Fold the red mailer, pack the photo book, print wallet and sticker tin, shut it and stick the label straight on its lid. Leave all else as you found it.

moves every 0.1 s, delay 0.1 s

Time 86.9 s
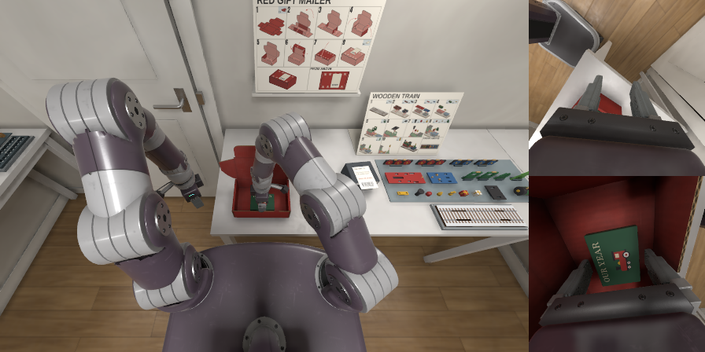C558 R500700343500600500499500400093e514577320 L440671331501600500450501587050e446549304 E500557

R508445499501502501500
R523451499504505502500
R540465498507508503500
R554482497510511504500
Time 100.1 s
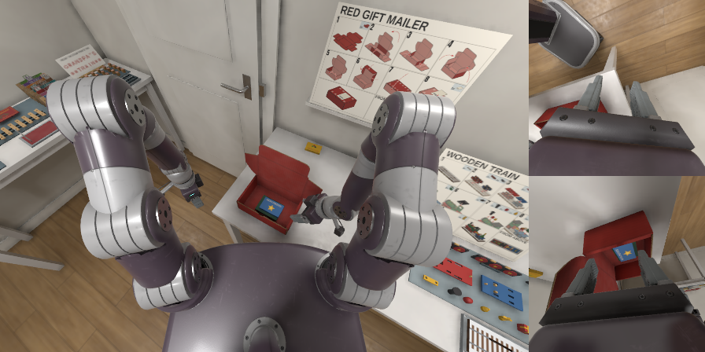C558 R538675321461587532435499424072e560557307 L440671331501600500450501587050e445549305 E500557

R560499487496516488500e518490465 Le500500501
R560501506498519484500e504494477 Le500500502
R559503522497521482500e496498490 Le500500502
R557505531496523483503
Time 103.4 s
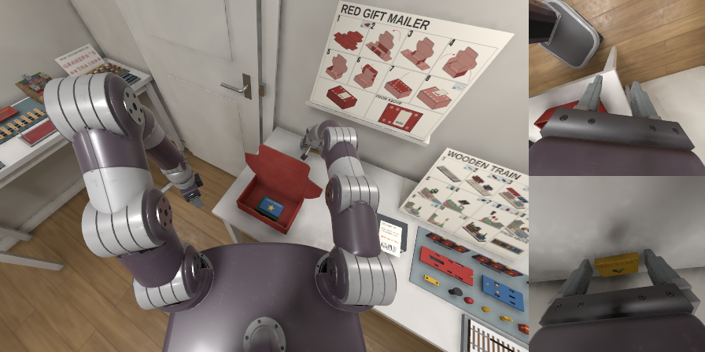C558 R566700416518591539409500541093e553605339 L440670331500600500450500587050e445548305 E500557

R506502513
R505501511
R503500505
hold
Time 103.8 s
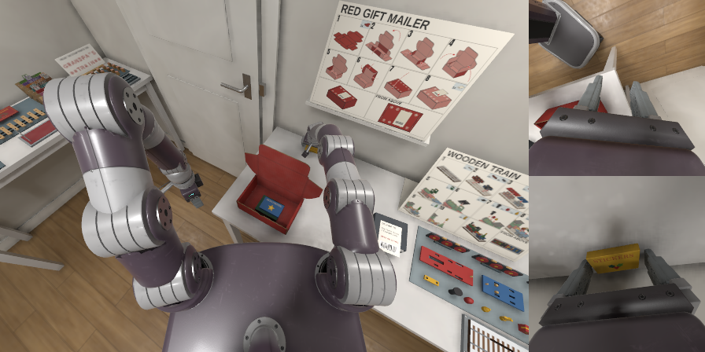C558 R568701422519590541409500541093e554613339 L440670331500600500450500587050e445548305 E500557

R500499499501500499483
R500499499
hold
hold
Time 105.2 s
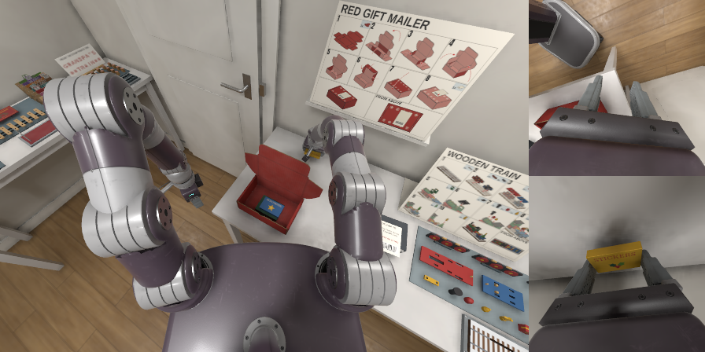C558 R565695408516591537409500541079e553596337 L440670331500600500450501587050e445548305 E500557

R511481451491491501500
R518482452491487500500
R521483455492485500500
R521485458494485500500
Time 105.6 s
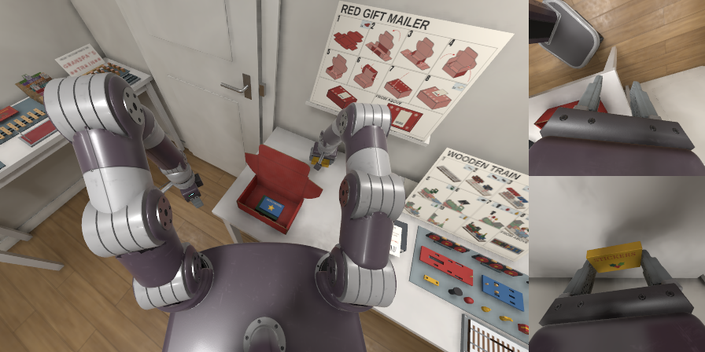C558 R570688389511595528404503527079e558579331 L440670331500600500450501587050e445548305 E500557

R520486462495485499500
R515489470496488499500
R509493481497493500500
R505496490498496500500
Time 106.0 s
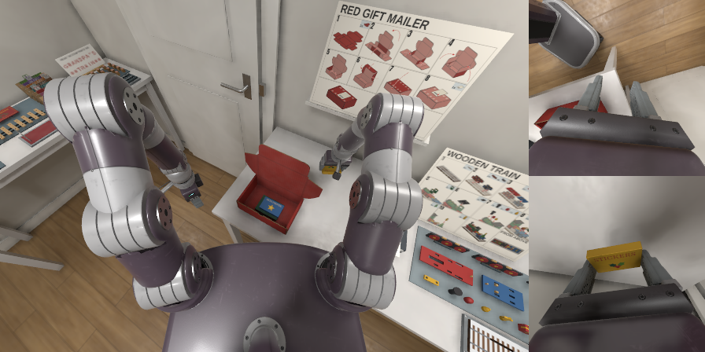C558 R578683374507597524400505508079e564569324 L440670331500600500450500587050e445548305 E500557

R502498496
hold
hold
hold
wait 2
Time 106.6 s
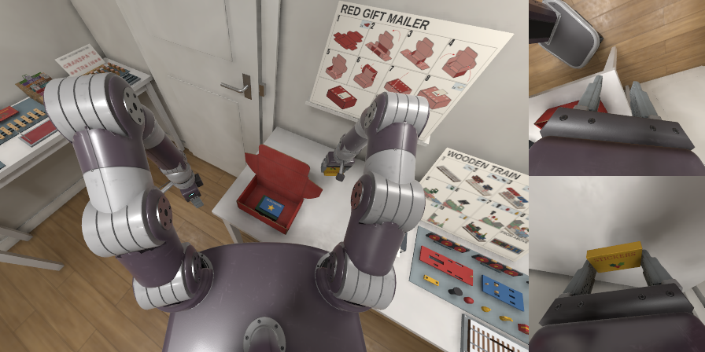C558 R578682373506597523400505506079e565568323 L440670331500600500450500587050e445548305 E500557

R501499499
hold
hold
R501496486501496499500
R503494471502492497500
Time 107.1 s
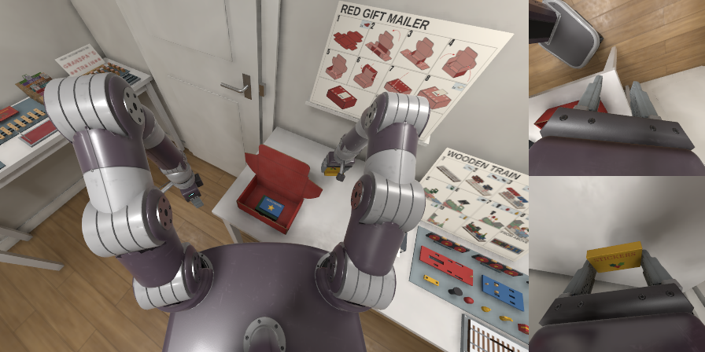C558 R579682372506597523400505505079e566568323 L440670331500600500450500587050e445548305 E500557

R504491456502488495500
R506489445501484493500
R506489440501483492500
R506490440500483492500
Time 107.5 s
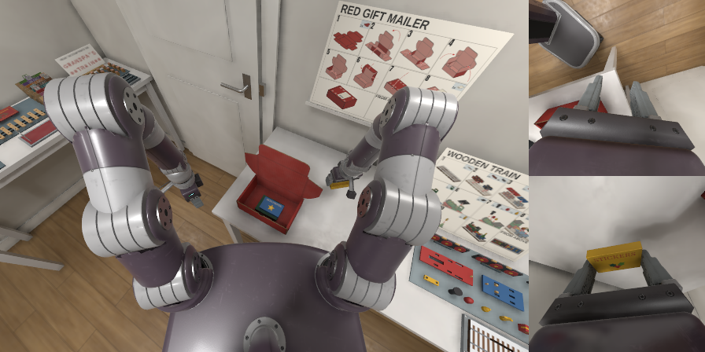C558 R580679353509596528402514486079e567560314 L440670331500600500450501587050e445548305 E500557

R499490441500482494500
R488491443501480497500
R472493452502479503500
R458495462502479509500
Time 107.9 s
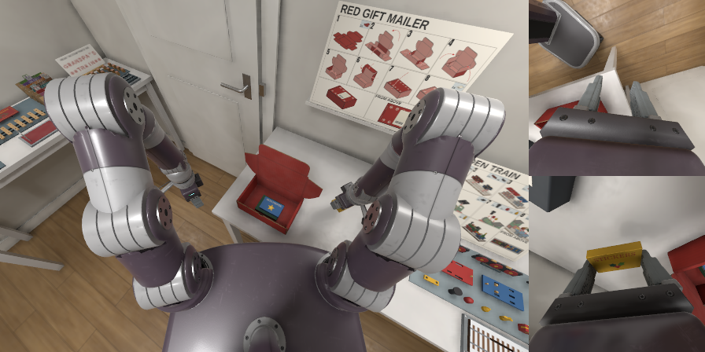C558 R578675329508594533411521460079e568552302 L440670331500600500450501587050e445548306 E500557

R449497469501479514500
R445497474500479516500
R443498486498481515500
R443499499498483513500
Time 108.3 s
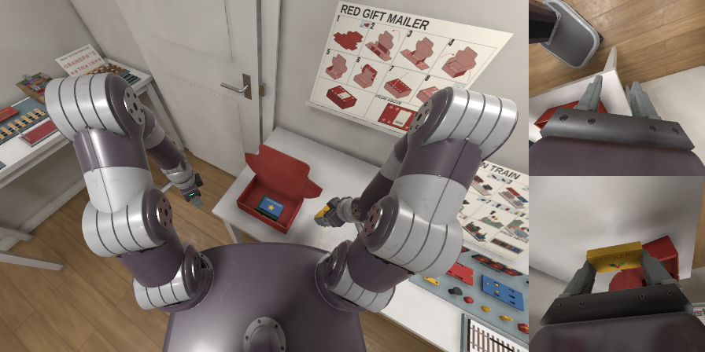C558 R556673318481593532424507435079e569551300 L440670331500600500450500587050e445548306 E500557

R443500513499486509500
R445500522500489505500
R447500527501490503500
R447501528502491503500
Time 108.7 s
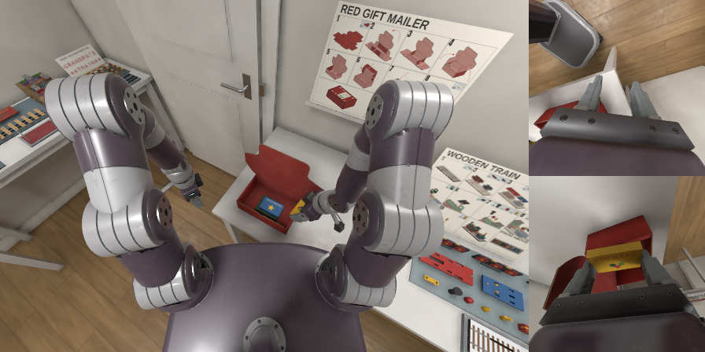C558 R533674324466591525438499422079e555552308 L440671331500600500450500587050e445548305 E500557

R448504527503492503500
R451509526503492502500
R466525519502494502500
R482540510
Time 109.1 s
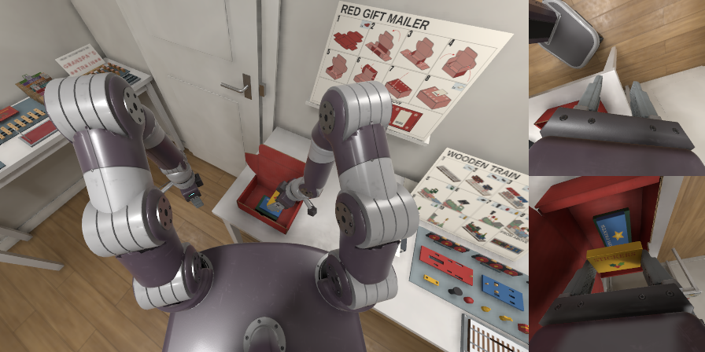C558 R512677336461589524448500415079e538556312 L440670331500600500450500587050e445548306 E500557

R494538503
R499527500501500500500
R500518499
R501512499
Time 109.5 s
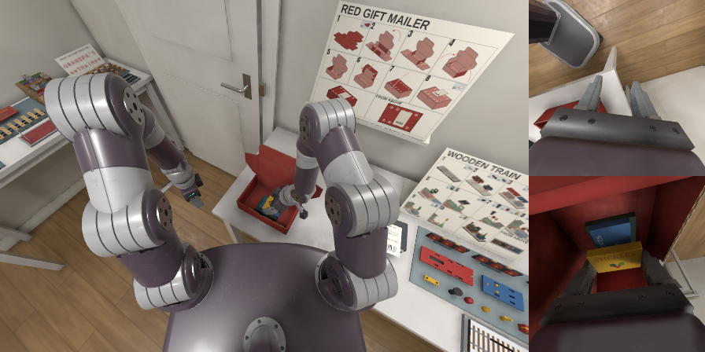C558 R509692337460588524449499414079e533570322 L440671331500600500450500587050e445548305 E500557

R501506499
hold
hold
hold
R500499499501500500515
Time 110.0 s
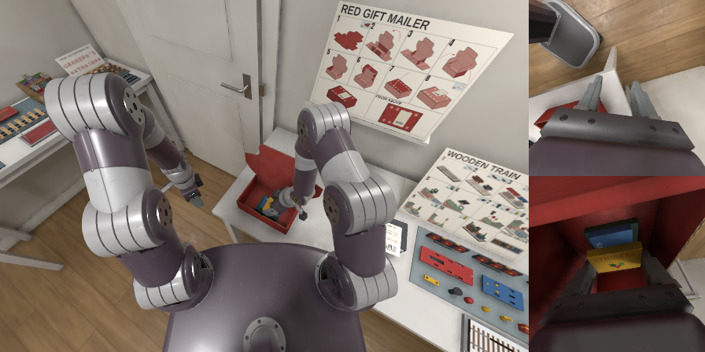C558 R509694337460588524449500414079e533574323 L440671331500600500450501587050e445548305 E500557

hold
R500500499500500500500
hold
R501493499500500499500
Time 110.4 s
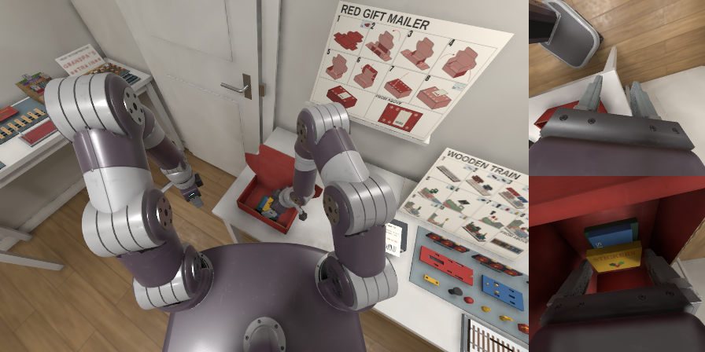C558 R509694337460588524449500414094e532574323 L440671331500600500450500587050e445548305 E500557

R503480497502501497500
R508469493502500493500
R515463487502498486500
R522465483499496480500
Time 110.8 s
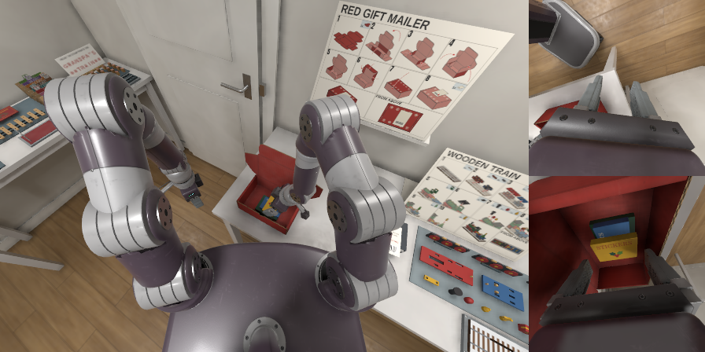C558 R511685335467591526449506414094e532566318 L440671331500600500450501587050e445548305 E500557

R527473479495494478500
R524483480492493481500
R517492484491493488500
R512497488491494493500
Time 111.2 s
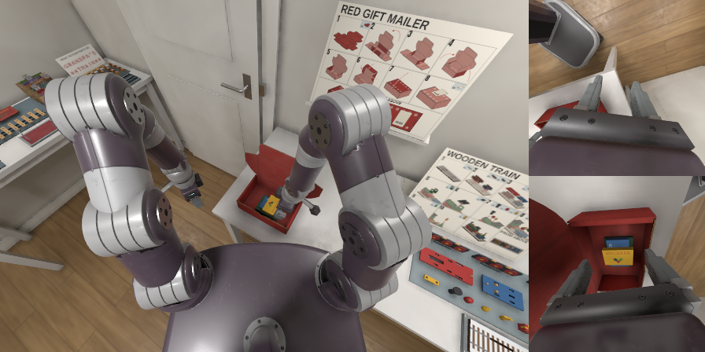C558 R521675328491598518459513410094e532551303 L440670331500600500450501587050e445548306 E500557

R512498492492495494500
R512498492492495495500
R512499491492495496500
R510499491493495497500
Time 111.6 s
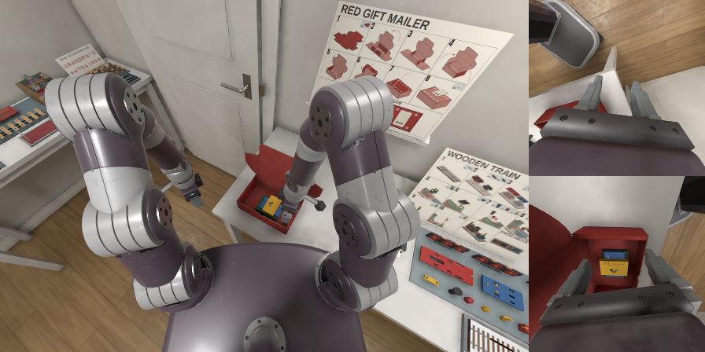C558 R526674324498600506467505406094e532549304 L440671331500600500450501587050e445548305 E500557

R505499494496497499500
R502499498
hold
Re496500507
